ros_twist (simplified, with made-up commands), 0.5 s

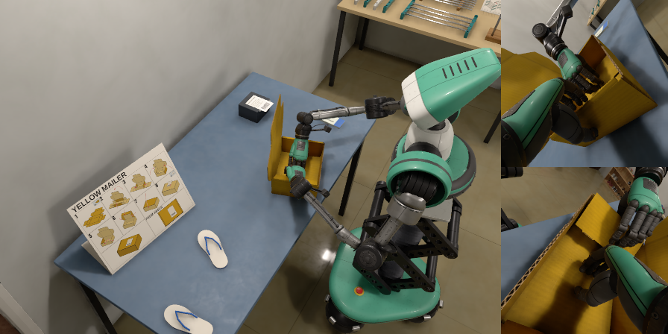R 475 -43 17, 0 0 -100, -17 98 0, 30, tips 15 25 124, 21 68 125, 4 71 125, -13 72 122, -27 74 109. L 472 86 62, 32 -22 -92, -17 94 -29, 53, tips 15 -9 124, 20 -76 125, 4 -77 125, -12 -73 122, -27 -74 109. Base. Camera 207 1252 1462, 24 -62 -74, -93 -37 0

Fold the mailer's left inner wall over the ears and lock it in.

right_twist: {linear: {x: 0.000, y: 0.000, z: 0.000}, angular: {x: 0.00, y: 0.00, z: 0.00}}
right_gripper: {position: 0.034}
right_thumb: {thumb_x: 0.000, thumb_y: 0.000, thumb_z: 0.000}
right_index: {index_x: 0.000, index_y: 0.000, index_z: 0.000}
right_middle: {middle_x: 0.000, middle_y: 0.000, middle_z: 0.000}
right_ring: {ring_x: 0.000, ring_y: 0.000, ring_z: 0.000}
right_little: {little_x: 0.000, little_y: 0.000, little_z: 0.000}
left_twist: {linear: {x: 0.001, y: 0.001, z: -0.002}, angular: {x: 0.01, y: -0.02, z: 0.01}}
left_gripper: {position: 0.050}
left_thumb: {thumb_x: 0.000, thumb_y: -0.007, thumb_z: 0.000}
left_index: {index_x: 0.000, index_y: 0.003, index_z: 0.001}
left_middle: {middle_x: 0.000, middle_y: 0.003, middle_z: 0.000}
left_ring: {ring_x: 0.000, ring_y: 0.000, ring_z: 0.000}
left_little: {little_x: 0.000, little_y: 0.000, little_z: 0.000}
cmd_vel: {linear: {x: 0.000, y: 0.000}, angular: {z: 0.000}}
